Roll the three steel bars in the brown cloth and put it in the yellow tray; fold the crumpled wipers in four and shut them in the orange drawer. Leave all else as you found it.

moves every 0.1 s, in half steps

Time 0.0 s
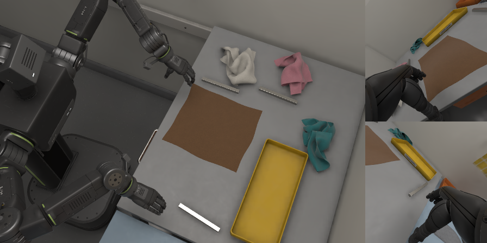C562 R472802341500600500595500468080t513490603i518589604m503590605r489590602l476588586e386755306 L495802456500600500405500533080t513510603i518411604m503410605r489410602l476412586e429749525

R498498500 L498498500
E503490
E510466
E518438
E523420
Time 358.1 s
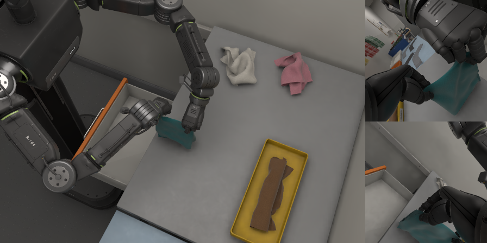C562 R477792413500600500542500591000t511530605i521542606m505543606r492536547l482535543e412760346 L504792401501600500541500591000t513470605i519457606m506457606r491464547l482465543e486740488

R456484543 L456484543
R449490549 L452490551
R446496552 L447494554
R445498555 L445498555e499490563
R445500555 L445498555
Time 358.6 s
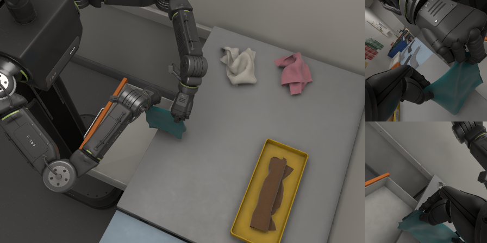C562 R468790423500600500542500591000t511530605i521542606m505543606r492536547l482535543e412761347 L494790411501600499541500591000t513470605i519457606m506457606r491464547l482465543e486738501

R445500555 L445500555
R445498555 L445498555
R445498555 L445500555
R445498555e515494510 L445498555
R445500555e519486509 L445500555
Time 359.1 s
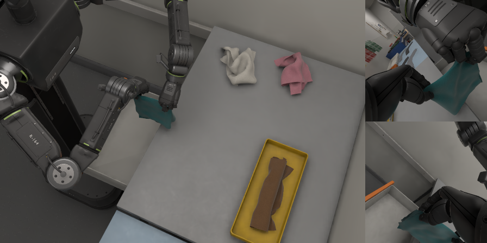C562 R459790432500600500542500591000t511530605i521542606m505543606r492536547l482535543e413764349 L485790421501600499541500591000t513470605i519457606m506457606r491464547l482465543e485736514

R447502554e520488511 L444500553
R448504552 L448504552
R454510550 L454512550
R460518549 L460520549
R467528545 L467528545
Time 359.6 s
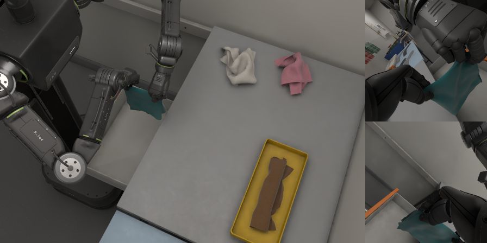C562 R449792443500600500542500591000t511530605i521542606m505543606r492536547l482535543e416764353 L476792431501600499541500591000t513470605i519457606m506457606r491464547l482465543e481736524

R474536542 L474536540
R482546538 L482544538
R487552537 L487552537e486516525
R489556536 L489556536e486516525
R491556536 L491558536e487516520
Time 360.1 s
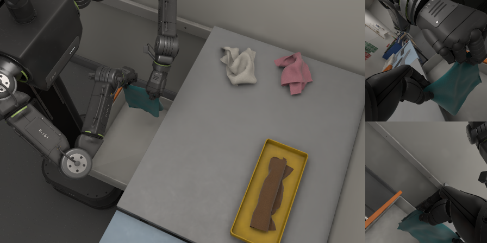C562 R446802451500600500541500591000t511530605i521542606m505543606r492536547l482535543e417770359 L472802439500600499541500591000t513470605i519457606m506457606r491464547l482465543e478739531

R491556536 L491558536
R491558536 L491558536
R491558534 L491558536
R491556534 L491556534
R492548529 L492548529
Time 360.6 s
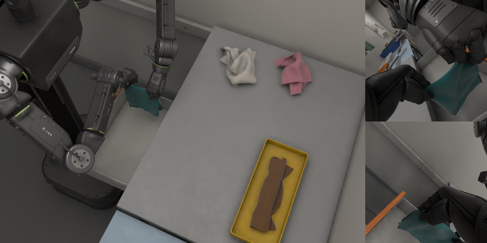C562 R445813458500600500541500591000t511530605i521542606m505543606r492536547l482535543e416777365 L471813446500600500541500591000t513470605i519457606m506457606r491464547l482465543e475743535

R492538523 L494538522
R494524514 L494524514
L496512507
hold
hold
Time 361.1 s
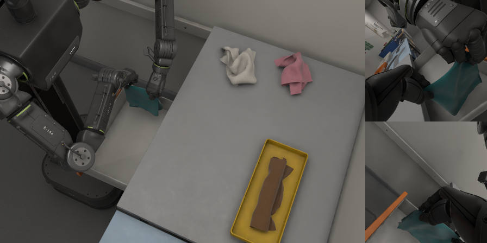C562 R444817461500600500541500591000t511530605i521542606m505543606r492536547l482535543e415780368 L471817449500600500541500591000t513470605i519457606m506457606r491464547l482465543e474745537

hold
hold
hold
L497498497
R497498497
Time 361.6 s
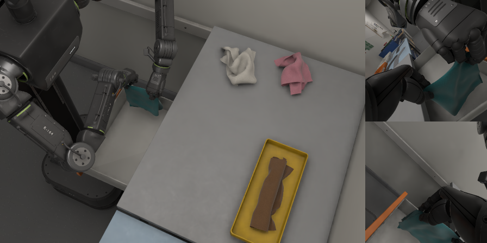C562 R444817461500600500541500591000t511530605i521542606m505543606r492536547l482535543e415780368 L471817449500600500541500591000t513470605i519457606m506457606r491464547l482465543e474745537

hold
hold
L498498499
hold
hold
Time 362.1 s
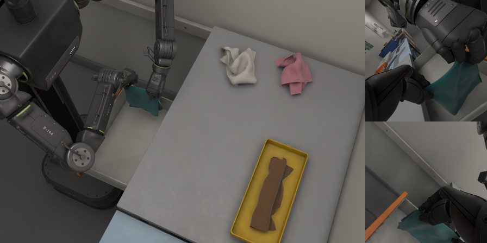C562 R444817460500600500541500591000t511530605i521542606m505543606r492536547l482535543e415780367 L471817449500600500541500591000t513470605i519457606m506457606r491464547l482465543e474745536

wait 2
R499504502 L498504501
R499510504 L501508504
R502518508 L502518508
R503524510 L503524510
R503530512 L503530512
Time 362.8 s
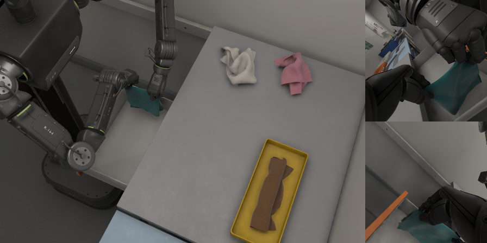C562 R445820462500600500541500591000t511530605i521542606m505543606r492536547l482535543e415780369 L471820450500600500541500591000t513470605i519457606m506457606r491464547l482465543e473746537

R504532513 L502530514
R503532510 L503530512
R500530506 L500528506
R496528499 L498528499502500499500
R493524491503500497500 L493526490504500499500
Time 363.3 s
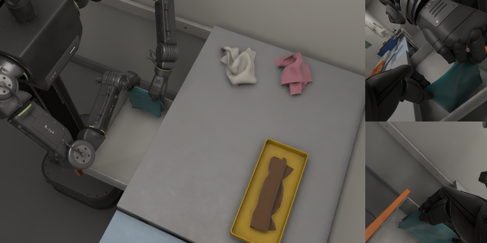C562 R446826463500600500541500591000t511530605i521542606m505543606r492536547l482535543e414783371 L472826451500600500541500591000t513470605i519457606m506457606r491464547l482465543e473748537

R491522482 L489524482506500498500
R487520475505500496500 L487522475505500496500e518508466
R483520469506500498500 L483520469505500496500
R483520467508500498500 L485518467505500496500
R483522467508500498500 L483520467507500496500
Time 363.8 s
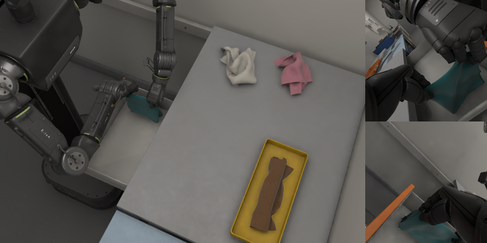C562 R443830458502600504541496591000t511530605i521542606m505543606r492536547l482535543e409784366 L470831446502600504541496591000t513470605i519457606m506457606r491464547l482465543e476750530

R485524467507500496500 L483522469507500496500
R485526469507500496500 L483524469509500495500
R483528469509500495500 L485526469509500495500
R483528469509500495500 L485528469509500495500
R483530469509500495500 L483528469509500495500
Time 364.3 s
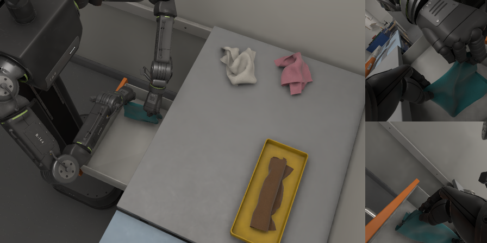C562 R441836453504599509541490591000t511530605i521542606m505543606r492536547l482535543e402785360 L467836441504599510541489591000t513470605i519457606m506457606r491464547l482465543e478754522

R486530471509500495500 L484528471509500495500
R486530471511500495500 L484528471509500495500
R486530471511500495500 L486528471509500495500
R484530471511500495500 L486530471511500495500
R484530471511500495500 L484530471511500495500
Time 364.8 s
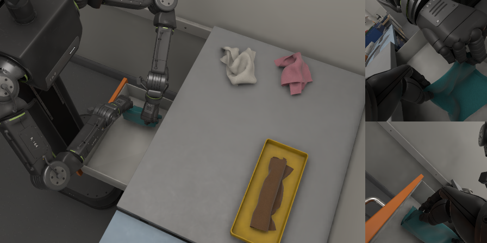C562 R438842447507598516541482590000t511530605i521542606m505543606r492536547l482535543e395785355 L465842435507598517540482590000t513470605i519457606m506457606r491464547l482465543e479758513

R486528471511500495500 L484528471510500493500
R486528473511500495500 L486526473510500493500
R486526473511500495500 L486524473510500493500
R487526475511500495500 L487524475511500495500
R487526475511500495500 L487524475511500495500
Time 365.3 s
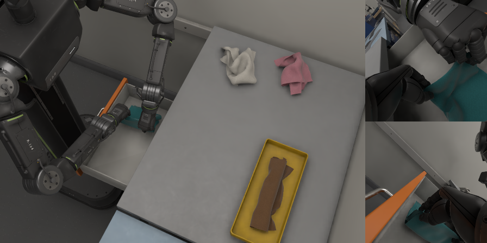C562 R436847442511597524540474588000t511530605i521542606m505544606r492536547l482535543e391783351 L463847430510597524539474588000t513470605i519457606m506457606r491464547l482465543e479762504

R487526475511500495500 L487526475511500495500
R487526475511500495500 L487526475510500493500
R487526477513500494500 L487526475510500493500
R487526477513500494500 L487524477513500494500
R487524477511500495500 L487522477511500495500
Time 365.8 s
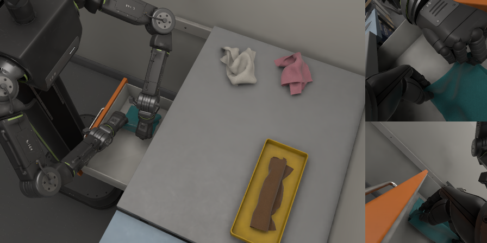C562 R434852437514594532539465585000t511530605i521542606m505544606r492536547l482535543e390781348 L461852425514594532538465586000t513470605i519457606m506457606r491464547l482465543e478766495

R487522477509500495500 L488520478511500495500e493506452
R488518478507500496500 L488518480507500496500
R491514482508500498500 L489514482507500496500
R491514484506500498500 L491514484505500496500
R492512486506500498500 L492512486505500496500
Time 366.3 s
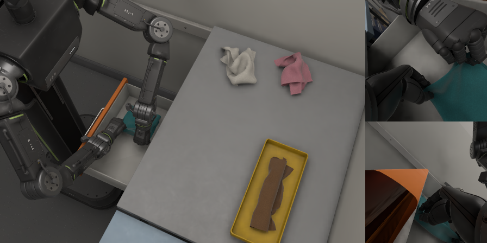C562 R432856433516592537538460583000t511530605i521542606m505544606r492536547l482535543e392778347 L459856422516592537537460584000t513470605i519457605m506457606r491464547l482465543e476768487

R492510488 L492510488
R493508490504500499500 L493508490503502497500
hold
hold
R498506499505498495500 L498500499500500500500
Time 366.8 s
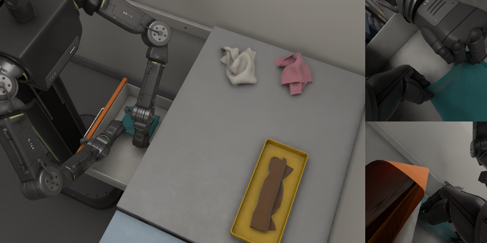C562 R432857432515592536539461583000t511530605i521542606m505544606r492536547l482535543e393777346 L458857420518591538537458583000t513470605i519457605m506457606r491464547l482465543e475769483

R498504501
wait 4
L501500502
hold
hold
hold
R498502501503498495500
R499502502501498496500
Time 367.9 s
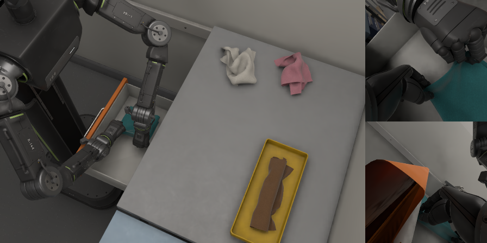C562 R432857432515592536539461583000t511530605i521542606m505544606r492536547l482535543e393777346 L458857420518591538537458583000t513470605i519457605m506457606r491464547l482465543e475769484

R499502502495498497500
R499500504492498500500
R499500504488498503500
R499498504485498504500
R499498504485500504500
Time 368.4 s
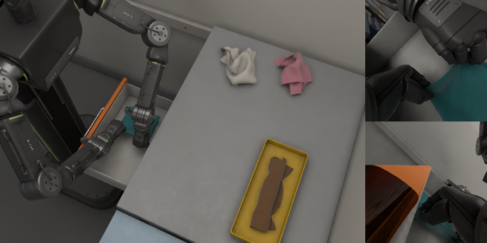C562 R432857432513594530539467586000t511530605i521542606m505544606r492536547l482535543e391778346 L458857420518591538537458583000t513470605i519457605m506457606r491464547l482465543e475769484

R499498504483500507500
R499498502485500506500
R499498502489500505500
R499498502492500502500
hold
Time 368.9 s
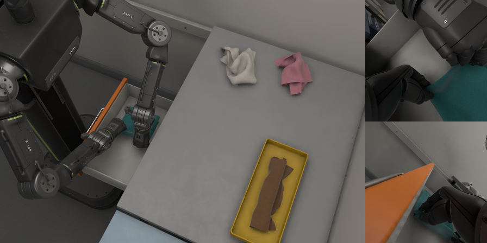C562 R432857432510597521540476589000t511530605i521542606m505544606r492536547l482535543e389780347 L458857420518591538537458583000t513470605i519457605m506457606r491464547l482465543e475769484

hold
R498498501
hold
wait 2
Rt503512496i498496498m500494497 Lt501489496i499505498m498505497r500500501l500500501
Rt502503498i499505500m500503499r500498502l500500502 Lt500498498i501496500m499496499r500500503l501501503
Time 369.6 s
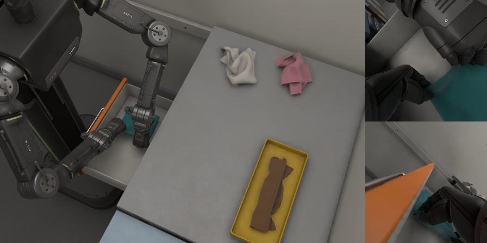C562 R432857432510597521540477589001t511530605i520543606m506544606r492536547l482535543e389780347 L458857420518591538537458583001t513470605i520457606m506457605r491464547l481465543e475769484

Rt502492499i500515500m500514499r500499505l501497504 Lt500508499i501485500m499486500r501502507l501502506
Rt502488500i501519501m500517500r500499508l500498504 Lt500512500m500483500r500501504l500501504
Rt501486500i500515500m500515500 Lt500513500i500485499m500485500
Rt500492500i499507499m500507500l500500501 Lt500507500i499492500m500493500r500500502l500500501
Rt500497500i499501499l501500501
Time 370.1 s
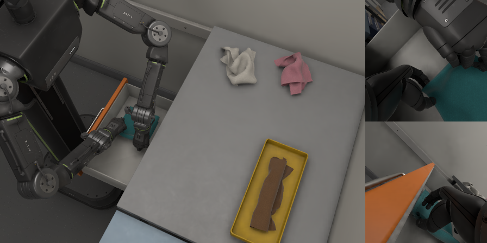C562 R431857432510597521540477589031t513517604i520561605m506561605r492534555l482533547e389780347 L458857420518591538537458583030t513482604i520440605m505439605r491465553l482467548e475769484

Rl501500501 Ll501500501
Rt500501500l500500501 Lr500500502l500500501
Rl500500501 Ll500500501
Rl500500502 Ll500500501
L498498501r500501501
R498498501 L498496501
R498496499 L498496499
R497496497 L497494497
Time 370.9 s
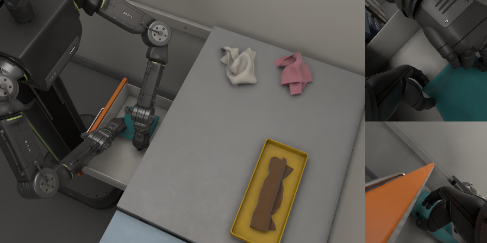C562 R431857432510597521540477589030t513518605i520561605m506561605r492534555l482533550e389780347 L458857420518591538537458583031t513482604i519439605m505439605r492466556l482467550e475769484

R494494493499500502500 L496494493498500501500
R493494490 L493492490495500504500
R492492488 L492490488493500504500
R492490486498500501500 L492488486491500505500
R492488486 L491488484490500503500
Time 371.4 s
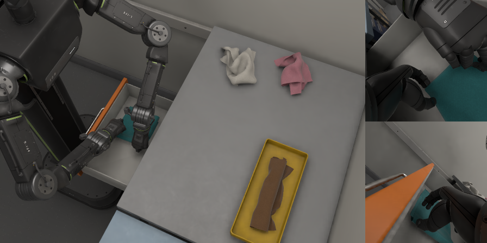C562 R431856430509598520540478589030t513518605i520561605m506561605r492534555l482533550e388778345 L457856418516592536538460584031t513482604i519439605m505439605r492467556l482467550e475769483

R491484484496500501500 L491484484490500503500
R491480484 L489480484489500505500
R492472486494500502500 L490472486487500506500
R492462488491500505500 L490462488484500509500
R492454488489500505500 L491454490481500507500
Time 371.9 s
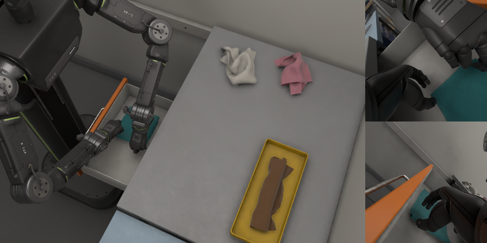C562 R429852426508598518540480589030t513518605i520561605m506561605r492534555l482533550e386776342 L455853415513595529539468586031t513482604i519439605m505439605r492467556l482467550e475768485

R493450490489500505500 L493448491480500510500
R493446490489502505500 L495444495479498508500
R495440489489504505500 L500440500482496509500
R494434487489508505500 L504434507483492507500
R496428485489510505500 L510428514483490507500
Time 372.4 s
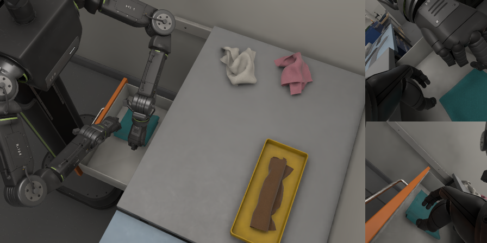C562 R428841423504599510543489590030t513518605i520561605m506561605r492534555l482533550e384771338 L455841413507598516539483590031t513482604i519439605m505439605r492467556l482467550e478765493

R495424483491514505500 L516422519483486507500e516464558
R496420485491514505500 L519420524485484506500
R495420483491516505500 L520420526485484506500
R495420483491516505500 L520420526485484506500
R496426485493516504500 L517426524487486506500
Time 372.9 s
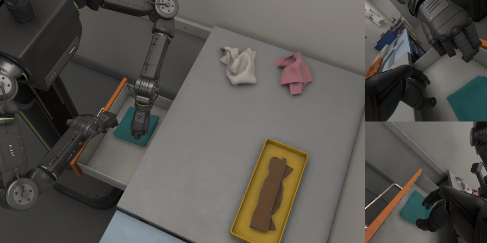C562 R427827420502600504550496586030t513518605i520561605m506561605r492534555l482533550e380766334 L458827416503600507531493595031t513482604i519439605m505439605r492467556l482467550e481758505

R496438487493512504500 L514438519488488503500
R495456491495508504500 L510456514492492502500
hold
hold
R498496501
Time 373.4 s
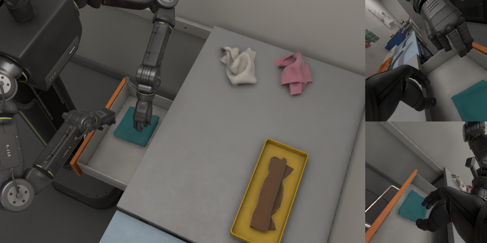C562 R427817417500600500556500583030t513518605i520561605m506561605r492534555l482533550e380763333 L460817419500600500525500597031t513482604i519439605m505439605r492467556l482467550e481755511

hold
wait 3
R501500504 L498498501
hold
hold
hold
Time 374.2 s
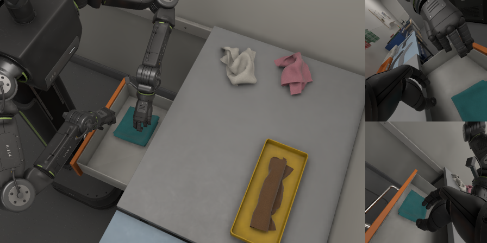C562 R427817418500600500556500583030t513518605i520561605m506561605r492534555l482533550e380763333 L460817419500600500525500597031t513482604i519439605m505439605r492467556l482467550e481755511

hold
R503494497502504501500 L508492512500492500500t500506500i500494500m500494500
R512488490503508503500 L517486524500486500500t500509500i500492500m500491500
R524478481506512507500 L533474545500474500500
R532470472507516509500 L544466561500466500500
R539466468509520510500 L553460572500460500500
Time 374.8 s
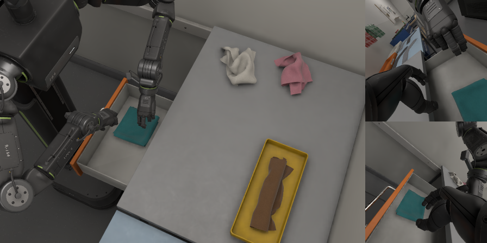C562 R429815416498600502560500580030t513518605i520561605m506561605r492534555l482533550e380761332 L463815423500600500517500599046t513490604i519432606m505431605r492467556l482467550e480753518

R540464466509522510500 L556456576500456500500
R544464465509522510500 L559458577500456500500
R546464464509522510500 L561458577500456500500
R550464463511522509500 L563462576500456500500
R552468465513522511500 L565464575500456500500
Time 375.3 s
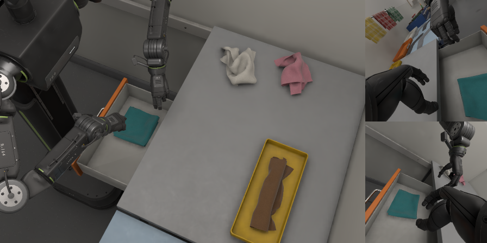C562 R437808409491599509570500571030t513518605i520561605m506561605r492534555l482533550e381756329 L475807437500600500488500599048t513491604i519431605m505430605r492467556l482467550e474748535

R555470466517526510500 L565470577500458500500
R557472466522528511500 L570474580500460500500
R559474467525532510500 L574478581502460499500
R561476466526532511500 L576482581502462499500
R564478468528534511500 L578486580502462499500
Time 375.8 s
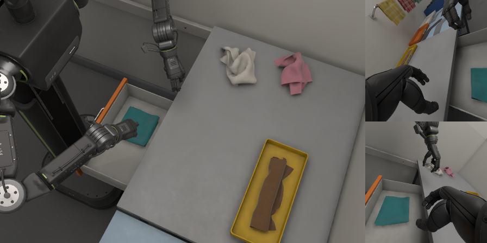C562 R449803403487596524582497557030t513518605i520561605m505561605r492534555l482533550e381753329 L489801452500600500460500592048t513491604i519431605m505430605r492467556l482467550e466742547

R566478467528534511500 L578488580499462498500
R568480467527534509500e515498502 L578488580499462498500
R568480467527534509500 L578488580499462498500e476474527
R568480467527534509500 L578488580502462499500e479480522
R568478467527534509500 L578488580502462499500e484482517
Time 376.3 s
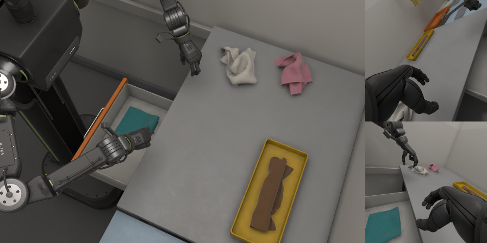C562 R463798397488588546594495534030t513518605i520561605m505561605r492534555l482533550e384753329 L506799469500600500437500577048t513491604i519431605m505430605r492467556l482467550e461738554

R568480467527534509500 L578488580502460499500
R566480467527532509500 L578488580500462500500
R566480467527534509500 L578486580499462498500
R564480470527532509500 L575488577499462498500
R555484474523528508500 L564488567501468498500
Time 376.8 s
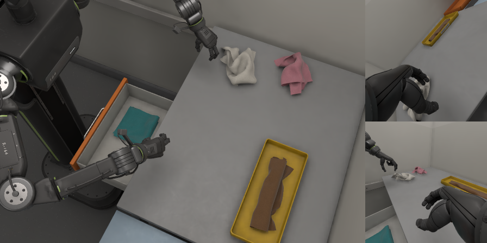C562 R477794391494577564599498512030t513518605i520561605m505561605r492534555l482533550e388755331 L522797485499600499419500558048t513491604i519431605m505430605r492467556l482467550e458736556

R542488480519522507500 L550492553502474499500
R525492487 L530494533
R510496493506508500500
hold
L499496502499498498500
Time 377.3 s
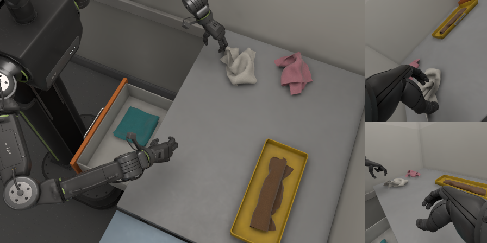C562 R483792388499571571600500502030t513518605i520561605m505561605r492534555l482533550e390756332 L529796492499600500413499549048t513491604i519431605m505430605r492467556l482467550e458735556

L498498501
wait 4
R498498499
hold
L498496499
R498498499
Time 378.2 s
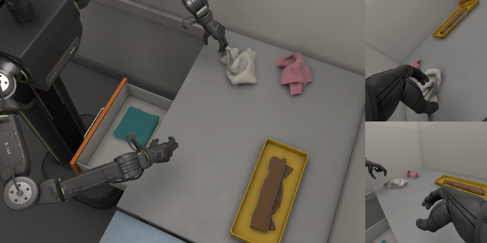C562 R483792388499571571600500502030t513518605i520561605m505561605r492534555l482533550e389756332 L529796492500600500412500548048t513491604i519431605m505430605r492467556l482467550e458735557

hold
hold
L497500505498494499500t500496500i500503500m500503500
L496504509491488498500t500491500i500508500m500508500
L497508518484478496500t500494500i500506500m500507500
L496510522478472496500t500494500i500502500m500502500r500500499
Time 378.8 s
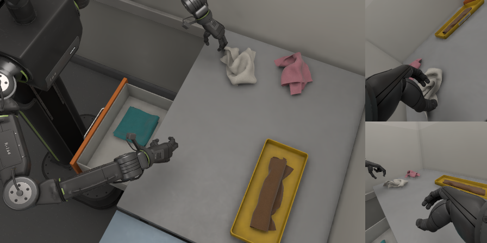C562 R483792388499571571600500502030t513518605i520561605m505561605r492534555l482533550e389756332 L529796493501600496410503544036t513485604i520437606m505436605r492467556l482467550e457735557

L495514528476466494500t499500500i500502500m500502500
L496514530474464495500t500497500i500505500m500505500
L496516530473462493500t500497500m500505500
L496514530473462493500t500496500m500504500
L495516528473462493500t499500500m500501500r500500501
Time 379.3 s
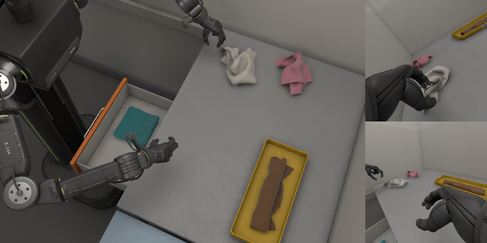C562 R483792388499571571600500502030t513518605i520561605m505561605r492534555l482533550e389756332 L529799498508598480403512520027t513482604i519442606m505441605r492467555l482467550e452734561

L495516528473462493500t500496499i500503499m500503499r500499500
L497516528471462493500t500499500i500501500m500501500
L497516528471462493500t500498500i500502500m500501500
L497518528473462493500t500494499i500503499m500503499r500500499l501500499
L497518526475460492500t500499500i500499500m500499500r500500501l501500500
